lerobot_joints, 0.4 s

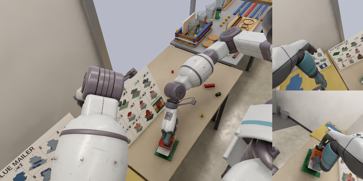R joints 73 39 -92 118 86 -41 -31, 394 85 93, -13 16 -98, -17 97 18, 20, tips 24 30 134, 25 85 136, 9 54 85. L joints 105 80 -66 134 78 -86 53, 520 328 506, 0 0 -100, -100 0 0, 119, tips 22 14 152, 30 -130 154, 6 -130 154. Torso joints 534. Base. Camera 110 517 1052, 50 -46 -74, -76 -64 -12
{"right_j1.pos": 73.4, "right_j2.pos": 39.1, "right_j3.pos": -92.3, "right_j4.pos": 118.2, "right_j5.pos": 85.8, "right_j6.pos": -41.1, "right_j7.pos": -31.0, "right_grip.pos": 17, "right_thumb_x.pos": 24.4, "right_thumb_y.pos": 29.8, "right_thumb_z.pos": 133.5, "right_index_x.pos": 25.3, "right_index_y.pos": 85.3, "right_index_z.pos": 135.7, "right_middle_x.pos": 8.8, "right_middle_y.pos": 54.5, "right_middle_z.pos": 84.8, "left_j1.pos": 105.3, "left_j2.pos": 80.4, "left_j3.pos": -65.9, "left_j4.pos": 133.9, "left_j5.pos": 77.6, "left_j6.pos": -85.5, "left_j7.pos": 52.6, "left_grip.pos": 100, "left_thumb_x.pos": 21.5, "left_thumb_y.pos": 13.5, "left_thumb_z.pos": 151.9, "left_index_x.pos": 29.9, "left_index_y.pos": -129.7, "left_index_z.pos": 153.6, "left_middle_x.pos": 5.8, "left_middle_y.pos": -130.2, "left_middle_z.pos": 154.5, "t1.pos": 534.3, "forward.pos": 0.0, "left.pos": 0.0, "turn_left.pos": 0.0}

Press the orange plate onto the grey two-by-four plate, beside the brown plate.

{"right_j1.pos": 75.3, "right_j2.pos": 39.0, "right_j3.pos": -92.8, "right_j4.pos": 119.4, "right_j5.pos": 84.6, "right_j6.pos": -41.5, "right_j7.pos": -28.5, "right_grip.pos": 8, "right_thumb_x.pos": 24.4, "right_thumb_y.pos": 36.8, "right_thumb_z.pos": 133.7, "right_index_x.pos": 26.7, "right_index_y.pos": 76.5, "right_index_z.pos": 135.8, "right_middle_x.pos": 8.8, "right_middle_y.pos": 54.5, "right_middle_z.pos": 92.8, "left_j1.pos": 105.4, "left_j2.pos": 80.4, "left_j3.pos": -65.8, "left_j4.pos": 133.9, "left_j5.pos": 77.7, "left_j6.pos": -85.6, "left_j7.pos": 52.6, "left_grip.pos": 100, "left_thumb_x.pos": 21.5, "left_thumb_y.pos": 13.5, "left_thumb_z.pos": 151.9, "left_index_x.pos": 29.9, "left_index_y.pos": -129.7, "left_index_z.pos": 153.6, "left_middle_x.pos": 5.8, "left_middle_y.pos": -130.2, "left_middle_z.pos": 154.5, "t1.pos": 533.9, "forward.pos": -0.1, "left.pos": 0.0, "turn_left.pos": 0.0}
